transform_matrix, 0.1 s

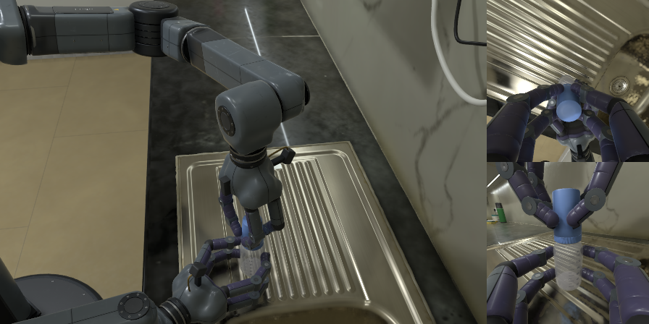R 629 362 39, 12 99 -9, 99 -12 1, 42, tips 22 -30 175, 22 32 175, -22 32 175, -22 -30 175. L 629 366 121, 5 0 -100, 94 -33 4, 9, tips 24 13 174, 22 -16 174, -22 -13 174, -22 15 174. Camera 945 -71 785, -45 58 -68, 79 61 0
right matrix: 0.005 0.993 0.116 0.629 0.094 -0.116 0.989 0.362 0.996 0.005 -0.094 0.039; gripper: 0.042; thumb: 0.022 -0.030 0.175; index: 0.022 0.032 0.175; middle: -0.022 0.032 0.175; ring: -0.022 -0.030 0.175
left matrix: 0.332 0.942 0.049 0.629 0.943 -0.333 0.005 0.366 0.021 0.045 -0.999 0.121; gripper: 0.009; thumb: 0.024 0.013 0.174; index: 0.022 -0.016 0.174; middle: -0.022 -0.013 0.174; ring: -0.022 0.015 0.174

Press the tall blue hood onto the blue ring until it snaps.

right matrix: 0.009 0.994 0.105 0.629 0.088 -0.105 0.991 0.363 0.996 0.001 -0.088 0.039; gripper: 0.027; thumb: 0.022 0.001 0.162; index: 0.023 -0.012 0.156; middle: -0.021 -0.013 0.156; ring: -0.021 0.013 0.155
left matrix: 0.381 0.923 0.049 0.630 0.924 -0.382 0.002 0.367 0.021 0.045 -0.999 0.098; gripper: 0.000; thumb: 0.022 -0.003 0.167; index: 0.022 0.010 0.163; middle: -0.022 0.010 0.163; ring: -0.022 -0.010 0.163
